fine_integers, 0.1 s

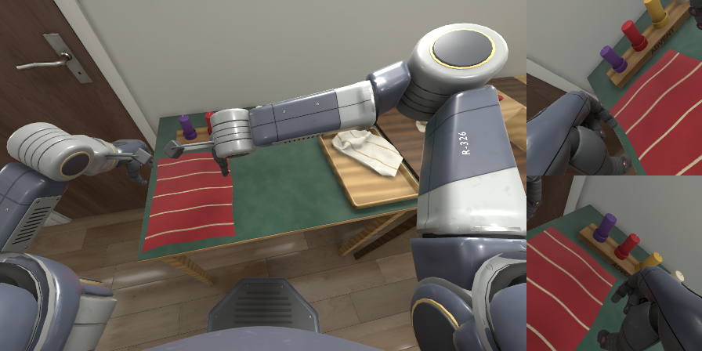R 440 117 129, -2 7 -100, 95 31 1, 26, tips 15 18 124, 15 75 125, 6 44 74, -10 40 66, -21 39 60. L 411 317 129, 0 7 -100, -100 -3 0, 26, tips 15 -18 125, 15 -75 126, 7 -44 74, -10 -40 66, -21 -39 59. Base. Head 0 55. Camera 102 6 557, 57 0 -82, 0 -100 0
43973,11688,12912,-18147,-24969,-713,2649,1478,1806,12432,1550,7536,12509,616,4372,7395,-1001,4019,6565,-2138,3904,5955,41070,31733,12894,-22172,21551,814,2637,1509,-1806,12454,1499,-7529,12572,656,-4355,7444,-981,-4014,6584,-2130,-3920,5934,0,0,0,4,9593

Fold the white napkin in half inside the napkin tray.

44091,11533,12884,-18133,-24935,-749,2589,1511,1875,12423,1544,7540,12506,614,4370,7402,-1009,4027,6571,-2063,3946,5991,41149,31583,12950,-22161,21535,884,2653,1502,-1825,12469,1506,-7506,12582,656,-4360,7459,-987,-4019,6559,-2149,-3967,5897,-591,741,212,-1,9588
